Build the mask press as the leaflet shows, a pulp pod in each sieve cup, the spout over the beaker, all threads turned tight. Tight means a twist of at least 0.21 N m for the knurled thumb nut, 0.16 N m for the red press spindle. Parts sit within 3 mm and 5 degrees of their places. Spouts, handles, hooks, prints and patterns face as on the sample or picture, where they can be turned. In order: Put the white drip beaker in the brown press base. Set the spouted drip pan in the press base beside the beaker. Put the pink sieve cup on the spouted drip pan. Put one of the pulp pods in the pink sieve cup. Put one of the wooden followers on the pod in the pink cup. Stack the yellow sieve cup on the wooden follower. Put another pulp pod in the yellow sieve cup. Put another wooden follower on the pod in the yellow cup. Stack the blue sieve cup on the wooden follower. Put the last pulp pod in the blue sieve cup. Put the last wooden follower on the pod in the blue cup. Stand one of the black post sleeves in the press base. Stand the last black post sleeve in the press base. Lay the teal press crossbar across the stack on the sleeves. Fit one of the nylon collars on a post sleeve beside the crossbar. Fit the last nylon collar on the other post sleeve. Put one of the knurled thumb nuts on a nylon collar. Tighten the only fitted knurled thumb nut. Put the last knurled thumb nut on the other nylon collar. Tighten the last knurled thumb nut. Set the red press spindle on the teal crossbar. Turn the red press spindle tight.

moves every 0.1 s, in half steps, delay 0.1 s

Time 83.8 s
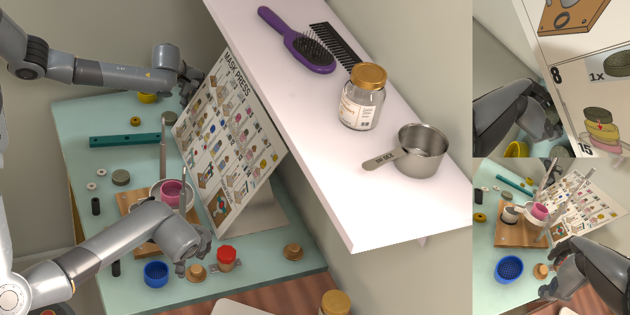C543 R497819503500600500537500593054t516511623i527582625m506582625r487540567e419757430 L493824658501600501448501415041t517484624i526426625m506426625r487459560e394765610

L493400491500504500500
L488414476500508500500
L483432463499512502500
L474454442499518502500
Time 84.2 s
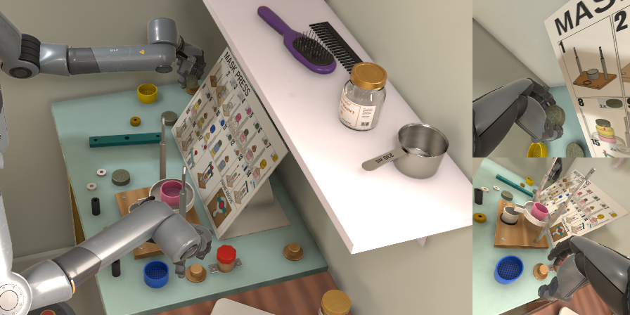C543 R497819503500600500537500593054t516511623i527582625m506582625r487540567e419757430 L492807655501600501445502417041t517484624i526426625m506426625r487459560e389766612

L465472426500522500500
L458490412500526500500t501494500e439518486
L454500404499530502500
L454504400499532502500
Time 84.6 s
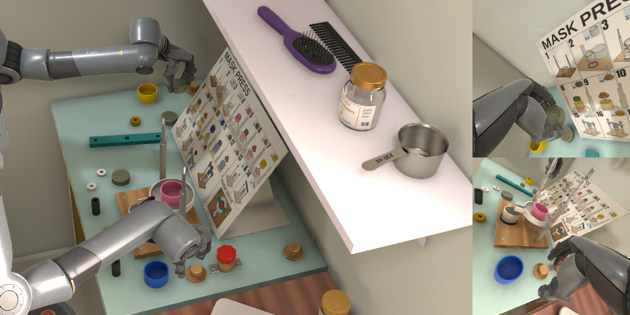C543 R497819503500600500537500593054t516511623i527582625m506582625r487540567e419757430 L483800638501600501431502428041t517484624i526426625m506426625r487459560e379770610

L452504399498530499500
L453506397498530499500
L453506397499532502500
L454506400499532502500
